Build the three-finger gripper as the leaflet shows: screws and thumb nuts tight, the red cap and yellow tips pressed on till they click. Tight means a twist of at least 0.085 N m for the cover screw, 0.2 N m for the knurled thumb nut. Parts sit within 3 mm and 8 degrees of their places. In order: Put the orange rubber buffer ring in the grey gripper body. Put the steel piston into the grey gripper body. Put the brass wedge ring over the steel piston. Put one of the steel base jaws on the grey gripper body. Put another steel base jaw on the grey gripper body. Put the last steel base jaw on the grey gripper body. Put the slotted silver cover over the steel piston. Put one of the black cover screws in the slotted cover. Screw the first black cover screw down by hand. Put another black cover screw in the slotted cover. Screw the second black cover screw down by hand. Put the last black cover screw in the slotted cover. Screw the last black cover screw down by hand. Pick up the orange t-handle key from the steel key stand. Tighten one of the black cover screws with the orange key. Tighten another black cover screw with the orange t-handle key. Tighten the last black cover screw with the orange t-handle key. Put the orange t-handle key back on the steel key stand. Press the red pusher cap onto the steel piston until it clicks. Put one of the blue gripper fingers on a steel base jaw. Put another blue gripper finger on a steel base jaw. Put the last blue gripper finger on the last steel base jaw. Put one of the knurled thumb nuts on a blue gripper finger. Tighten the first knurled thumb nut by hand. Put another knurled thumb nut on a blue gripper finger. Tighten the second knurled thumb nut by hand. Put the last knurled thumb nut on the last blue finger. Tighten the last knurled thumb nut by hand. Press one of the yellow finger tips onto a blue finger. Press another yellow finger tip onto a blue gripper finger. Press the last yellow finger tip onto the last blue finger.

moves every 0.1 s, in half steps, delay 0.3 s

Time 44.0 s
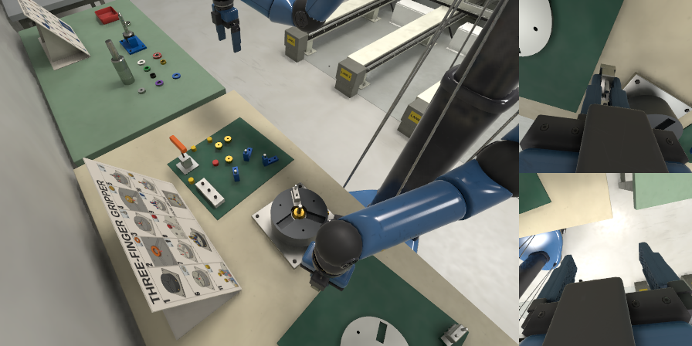C555 R468636496500600500441500581094e532589450 L529667297500600500417500556016e604597323

L460470588500524500500
L461472584502522501500
L467490569502518501500
L478512549500514500500
L489520526
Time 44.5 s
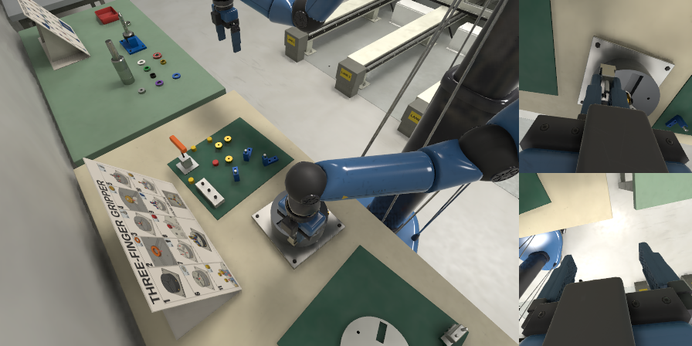C555 R468636496500600500441500581094e532589450 L516659324500600500434500575016e595594331

L495518507502502501500
L500512500
L503506499
hold
L502500501
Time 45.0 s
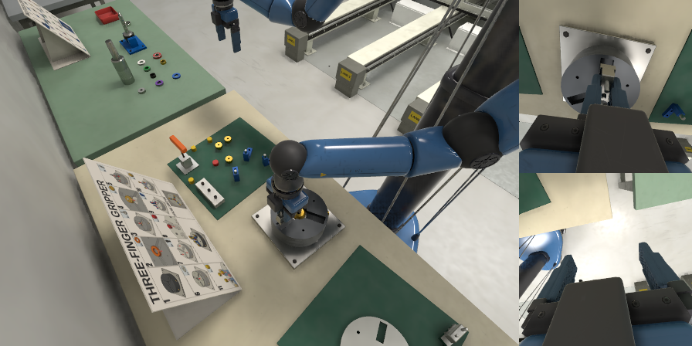C555 R468636496500600500441500581094e532589450 L512662333500600500440500580016e591592333

L500500500
hold
hold
hold
L502510501
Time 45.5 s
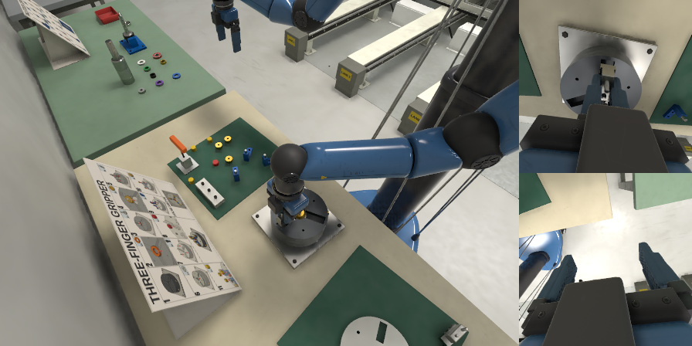C555 R468636496500600500441500581094e532589450 L512663333500600500440500580016e591592333

L502520501498500499500
L502518501
L500512500
L500510500
L500510500
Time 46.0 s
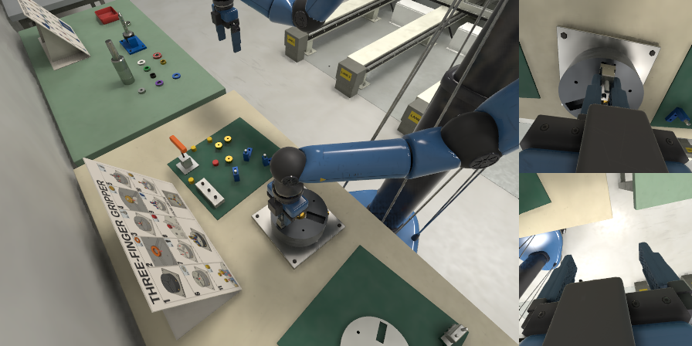C555 R468636496500600500441500581094e532589450 L512666333500600500440500580016e590591333

L500512500
L500512500
L500508500
hold
hold
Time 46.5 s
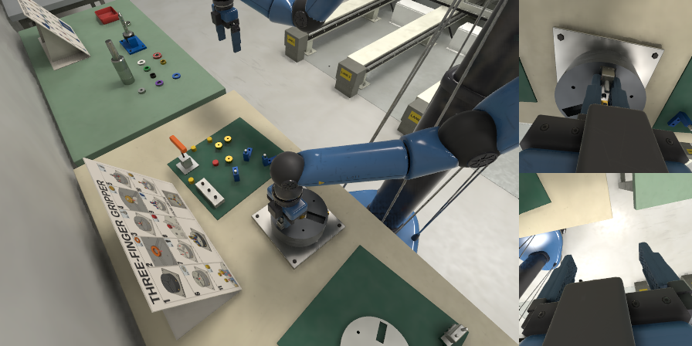C555 R468636496500600500441500581094e532589450 L512670333500600500440500580016e589591334

L502500501500500500515
L502500501500500500509
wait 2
L500496500
L500474500
L503448497
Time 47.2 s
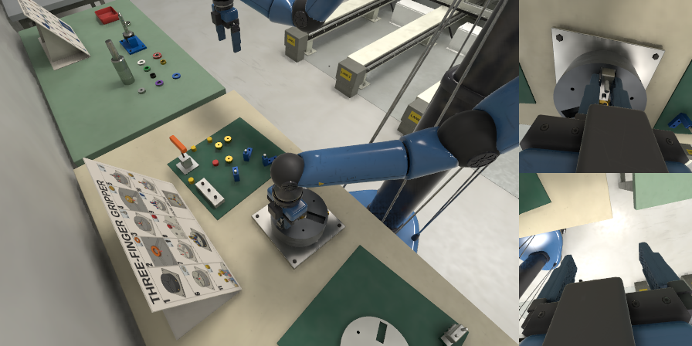C555 R468636496500600500441500581094e532589450 L512671334500600500440500580025e589591334

L514426490
L532420477
L559446460500502500500
L582480444500502500509
L590502439
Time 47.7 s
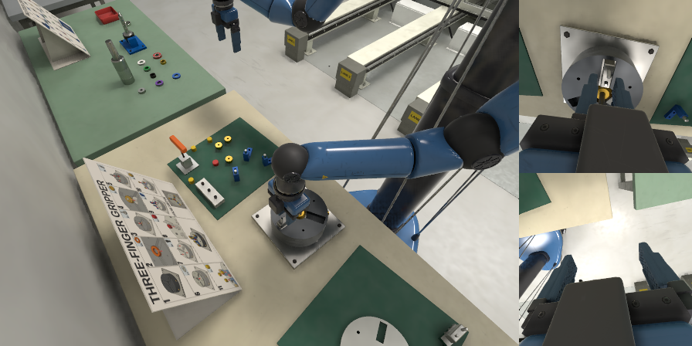C555 R468636496500600500441500581094e532589450 L513660333500600500440500580025e593593333

L591510437
L591514437499502497500
L591516437
L591514437500502500500
L590514439500502500500
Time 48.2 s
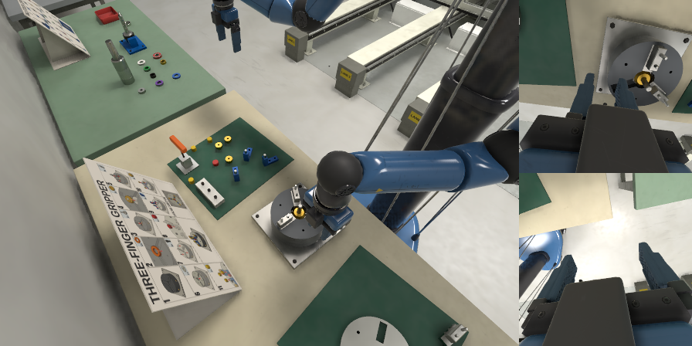C555 R468636496500600500441500581094e532589450 L536654316499600500441500581034e617602330

L590514439
L591514437498502499500
L591514437
L589514436499502497500
L589514436499502497500
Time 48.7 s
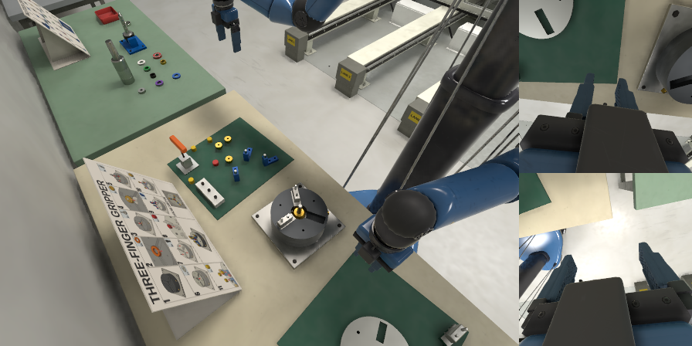C555 R468636496500600500441500581094e532589450 L559658301499600500442499582034e633603332

L589512436
L590512439498502499500
L590514439
L586518439
L578522443498502499500
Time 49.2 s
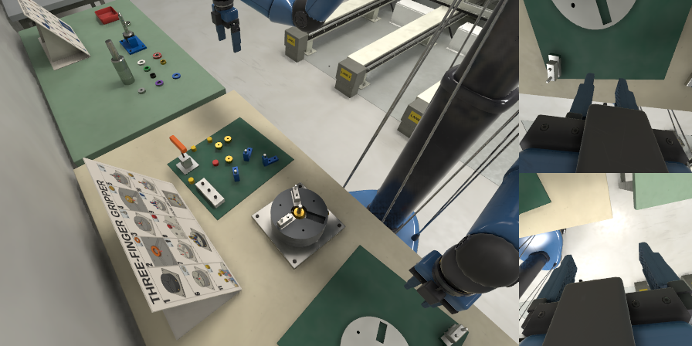C555 R468636496500600500441500581094e532589450 L586662282500600500444500583034e642603340

L553530459
L526538480
L510532491
L503520497
L500508500
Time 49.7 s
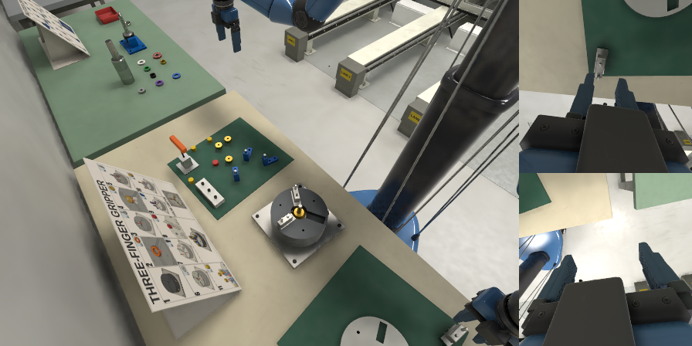C555 R468636496500600500441500581094e532589450 L605667269499600500445500584034e639603341

hold
hold
hold
L500522500503500499500
L502542501503502499500
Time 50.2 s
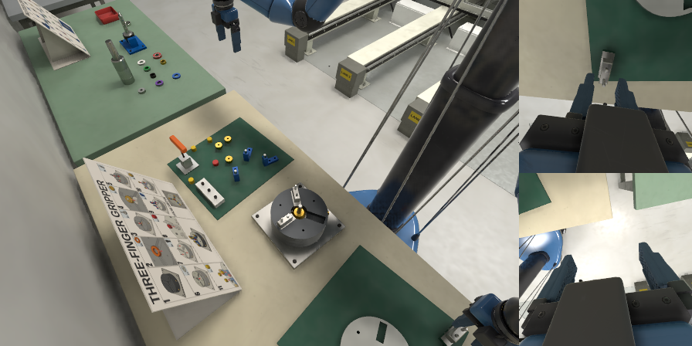C555 R468636496500600500441500581094e532589450 L606672268500600499445501584034e639603341

L501548498
L501544498
L500528500
L500512500
L500506500
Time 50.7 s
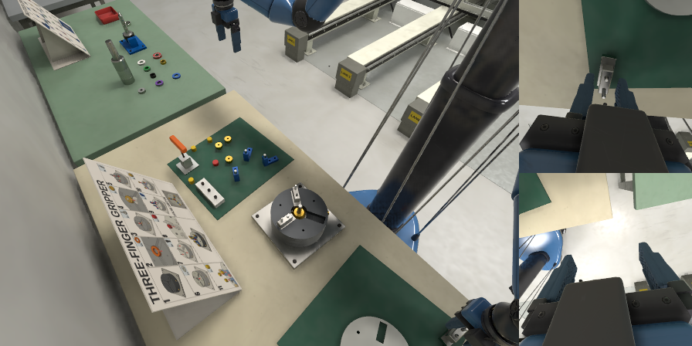C555 R468636496500600500441500581094e532589450 L606682268500600500446500584034e638603338

hold
L500502500
L500502500500500500476
hold
hold
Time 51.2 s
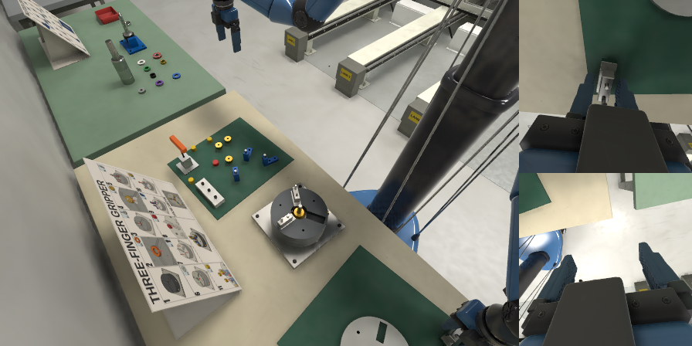C555 R468636496500600500441500581094e532589450 L606684268500600500446500584034e638603338

hold
hold
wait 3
L497478503
L490458511500504500500
L467456533500514500500
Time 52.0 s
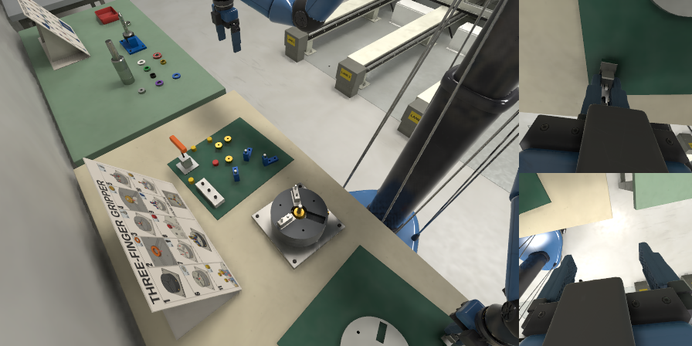C555 R468636496500600500441500581094e532589450 L606684268500600500446500584016e638603338

L442464554500522500500
L430470566500526500500
L426474569502528501500
L426476571502530501500
L424476570501530503500
